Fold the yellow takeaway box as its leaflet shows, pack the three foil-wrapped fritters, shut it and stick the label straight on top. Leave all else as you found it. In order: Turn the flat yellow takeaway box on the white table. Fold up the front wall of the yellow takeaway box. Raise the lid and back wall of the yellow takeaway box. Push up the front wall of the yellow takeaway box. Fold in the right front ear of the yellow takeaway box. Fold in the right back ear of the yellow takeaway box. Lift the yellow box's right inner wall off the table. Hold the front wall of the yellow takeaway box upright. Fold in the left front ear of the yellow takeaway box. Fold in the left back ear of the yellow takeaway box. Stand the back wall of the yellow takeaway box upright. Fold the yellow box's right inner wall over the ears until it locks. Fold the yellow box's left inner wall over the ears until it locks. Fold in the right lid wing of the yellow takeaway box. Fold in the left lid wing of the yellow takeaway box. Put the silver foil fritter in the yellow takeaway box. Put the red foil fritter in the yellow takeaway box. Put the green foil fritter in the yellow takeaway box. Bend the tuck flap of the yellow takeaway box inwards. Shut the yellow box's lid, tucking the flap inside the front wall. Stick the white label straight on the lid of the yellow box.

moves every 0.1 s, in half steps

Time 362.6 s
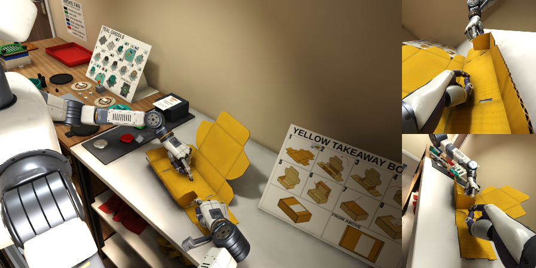C536 R516687399491591540479459589000t532578595i529610622m505540564r490538559l478538554e483659292 L494692458521596483425527561000t533422595i529390621m505460564r490462559l478462555e387650486

R579512472498506500500
R592514482498508500500 L498514502
R596512500500508500500 Li499509504
R591510513500508500500
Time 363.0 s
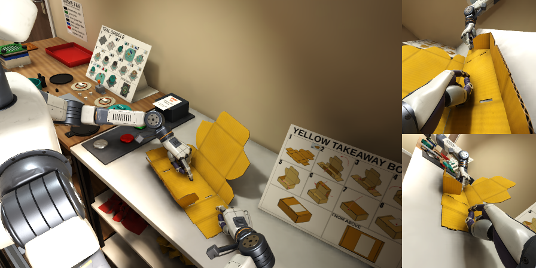C536 R534689396493591541484459590000t532578595i529610622m505540564r490538559l478538554e488658296 L494692458521596483425527561000t533422595i529390622m505460564r490462559l478462555e387650486

R586508526500508500500
R580506537498508500500 Li499510503
R555504532 Li499511503
R523502515
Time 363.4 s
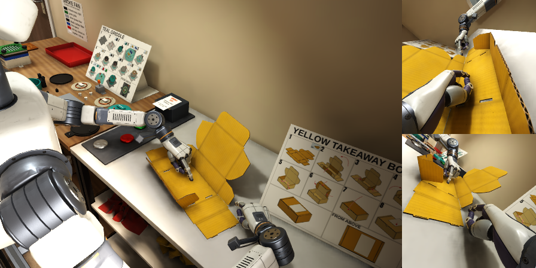C536 R547690402494591540487460591000t532578595i529610622m505540564r490538559l478538554e496658307 L494692458521596483425527561000t533422595i529390622m505460564r490462559l478462555e387650486

Li499509503
Li499508502
R500502502 Li499508502
R494508521
